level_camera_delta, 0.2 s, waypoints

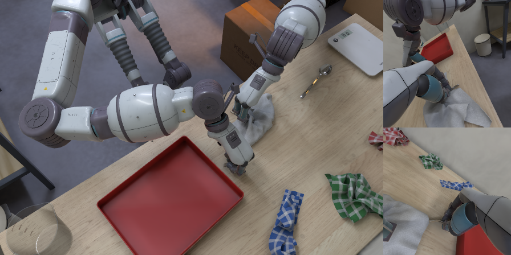R 124 915 410, -2 100 3, 61 4 -79, 0, tips 22 46 153, 30 63 154, 7 59 150. L 173 912 591, 0 100 -1, 62 0 79, 0, tips 23 -62 150, 30 -76 155, 6 -73 154. Base. Camera 1790, 0 87 50, 100 0 0

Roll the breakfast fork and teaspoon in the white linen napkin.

R499501497500500500500t500531487i499488495m500487491 L503504503501507500501t499505501i499505498m500503499 B500500500
